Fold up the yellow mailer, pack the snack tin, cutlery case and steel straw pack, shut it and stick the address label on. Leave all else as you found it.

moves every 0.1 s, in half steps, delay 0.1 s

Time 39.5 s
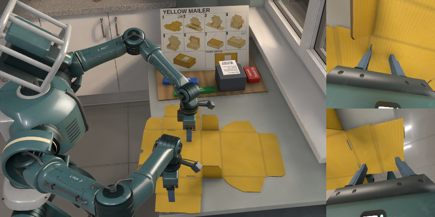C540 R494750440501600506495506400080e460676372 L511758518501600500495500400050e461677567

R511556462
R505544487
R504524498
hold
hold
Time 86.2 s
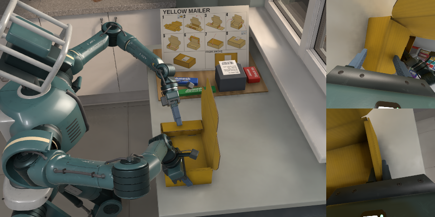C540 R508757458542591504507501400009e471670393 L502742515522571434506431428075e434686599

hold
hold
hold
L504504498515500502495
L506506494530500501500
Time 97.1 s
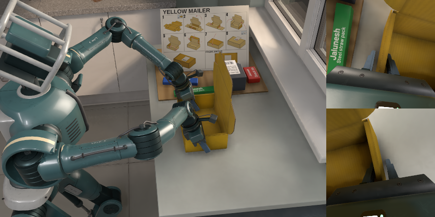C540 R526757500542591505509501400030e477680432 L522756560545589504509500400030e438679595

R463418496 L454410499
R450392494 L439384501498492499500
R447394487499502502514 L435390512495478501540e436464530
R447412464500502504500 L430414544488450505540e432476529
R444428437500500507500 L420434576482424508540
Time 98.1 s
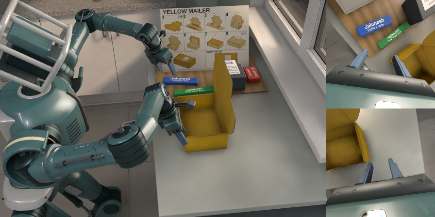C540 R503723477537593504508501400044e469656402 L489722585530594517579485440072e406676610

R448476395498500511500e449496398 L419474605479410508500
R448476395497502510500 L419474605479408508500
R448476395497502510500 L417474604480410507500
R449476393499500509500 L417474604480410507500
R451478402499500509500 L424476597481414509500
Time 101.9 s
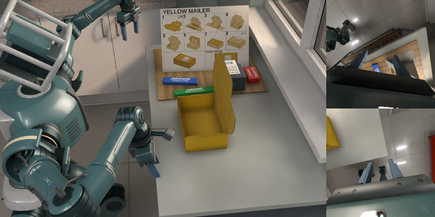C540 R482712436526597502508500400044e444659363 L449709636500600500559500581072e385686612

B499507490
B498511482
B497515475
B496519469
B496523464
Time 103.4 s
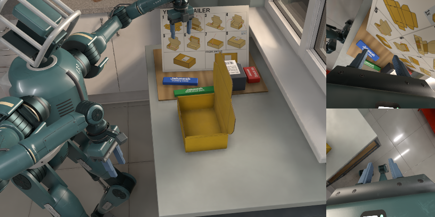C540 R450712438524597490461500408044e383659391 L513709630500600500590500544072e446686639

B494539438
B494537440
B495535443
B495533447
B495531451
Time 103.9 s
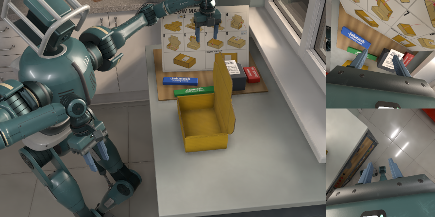C540 R438712443522597485443500418044e364659408 L538709619500600500597500526072e470686641

B495527456
B496524461
B497521467
R500500500 B497517473
B498513479
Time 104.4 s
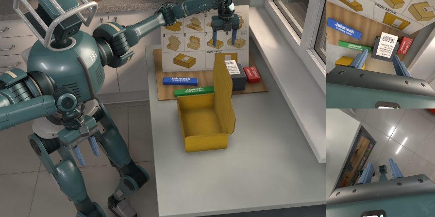C540 R429712448519597482432500427044e351659426 L554709608500600500599500511072e492686639

B498508486
B499504493
hold
hold
hold
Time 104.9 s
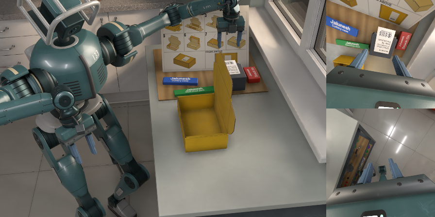C540 R427712450518597481429500429044e348659431 L558709605500600500600500508072e499686638

hold
L506504501
L541518510
L578534521
L597546525
L597550525500502500500
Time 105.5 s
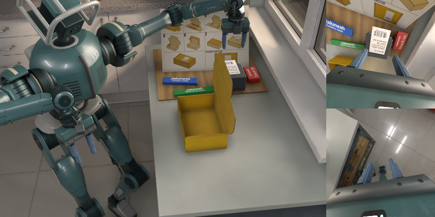C540 R427712450518597481429500429044e348659431 L566712607499600500600501508072e502685634

L588552524
L580556522
L563560516
L541562510
L520546505
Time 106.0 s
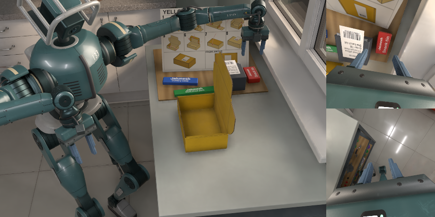C540 R427712450518597481429500429044e348659431 L587727612499600499600501507072e514682616

L510524503
hold
L501502498
hold
hold
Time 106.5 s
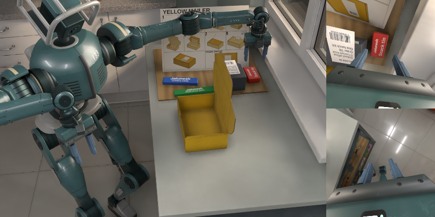C540 R427712450518597481429500429044e348659431 L590733613499600500600501507072e516684612

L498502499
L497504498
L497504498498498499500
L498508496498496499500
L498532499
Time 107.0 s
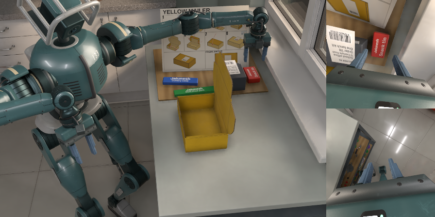C540 R427712450518597482429500429044e348659431 L590734613500600499600500508072e515684613

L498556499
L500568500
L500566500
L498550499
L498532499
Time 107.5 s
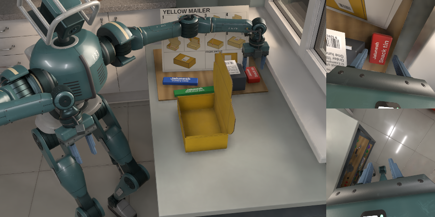C540 R427712450518597482429500429044e348659431 L590747612500600499600500509072e514689614

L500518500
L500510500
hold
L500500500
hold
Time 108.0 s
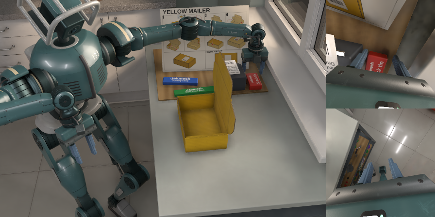C540 R427712450518597482429500429044e348659431 L589752612500600499600500509072e514691614

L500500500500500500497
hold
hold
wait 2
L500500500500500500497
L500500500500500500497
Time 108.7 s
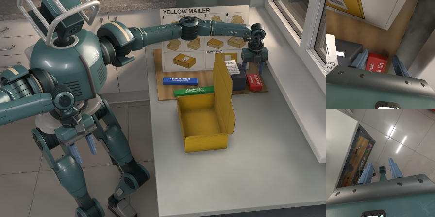C540 R427712450518597481429500429044e348659431 L589752612500600499600500509067e514691614

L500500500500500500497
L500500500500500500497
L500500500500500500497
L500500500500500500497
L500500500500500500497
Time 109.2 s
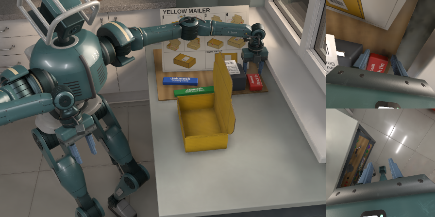C540 R427712450518597481429500429044e348659431 L589752612500600499600500509060e514691614

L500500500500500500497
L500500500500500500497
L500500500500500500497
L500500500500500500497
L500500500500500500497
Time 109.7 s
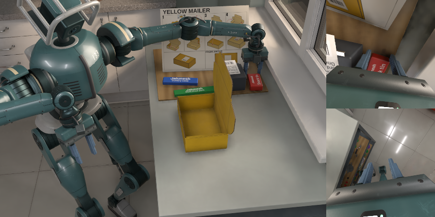C540 R427712450518597481429500429044e348659431 L589752612500600499600500509052e514691614

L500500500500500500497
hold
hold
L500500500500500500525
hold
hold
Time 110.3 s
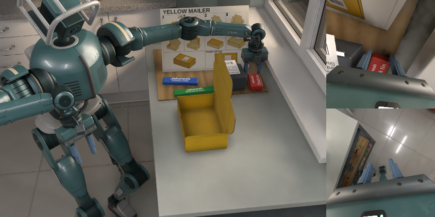C540 R427712450518597481429500429044e348659431 L589752612500600499600500509056e514691614

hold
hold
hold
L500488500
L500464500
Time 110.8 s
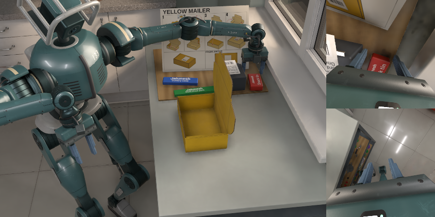C540 R427712450518597481429500429044e348659431 L589752612500600499600500509074e514691614

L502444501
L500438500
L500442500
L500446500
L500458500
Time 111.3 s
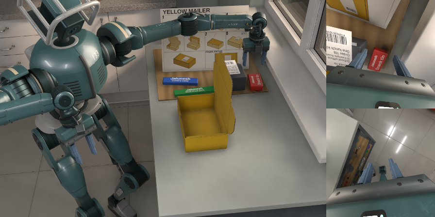C540 R427712450518597481429500429044e348659431 L589738613500600499600500509074e514686615

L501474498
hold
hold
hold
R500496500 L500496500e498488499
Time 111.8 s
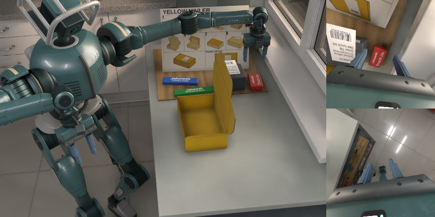C540 R427712450518597481429500429044e348659431 L589733612500600499600500509074e515684614

R500484500e500484500 L500484500e500478500
R500468500e500468500 L500466500e500466500
R500454500e500458500 L500454500e501458498
R500444500e499452502 L500446500e501452498
R500450500e499456502 L500450500e501456498
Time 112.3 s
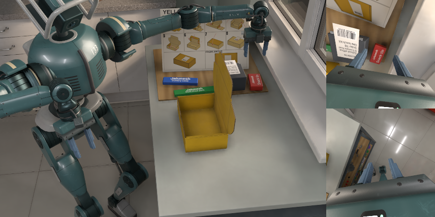C540 R427704450518597481429500429044e348653431 L590725612500600499600500509074e515678614

R500460500e500460500 L499460502e500462500
R500464500e501462498 L500464500e500462500
R500464500e501460498 L500464500e500460500
R500470500e501462498 L500470500e499462502
Re500474500 L500484500e501476503
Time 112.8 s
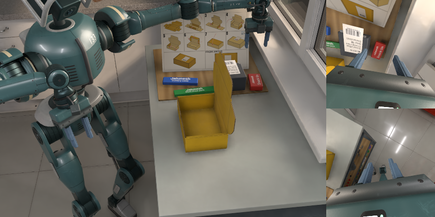C540 R427693450518597481429500429044e348642431 L590714612500600499600500509074e515667614

hold
R500500500
hold
hold
L502526466500508500497
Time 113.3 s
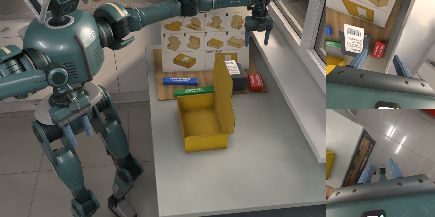C540 R427692450518597481429500429044e348638431 L589713612500600499600500509074e514664614

L502554429502516501500
L503568413502520501500
L501562419500518500500
L499538451
L500514481
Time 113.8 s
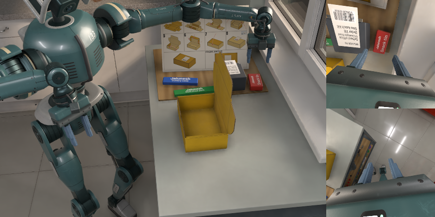C540 R427692450518597481429500429044e348638431 L590727595500600500600500495071e516668610

hold
hold
hold
B500503502
B500506504
B500506504
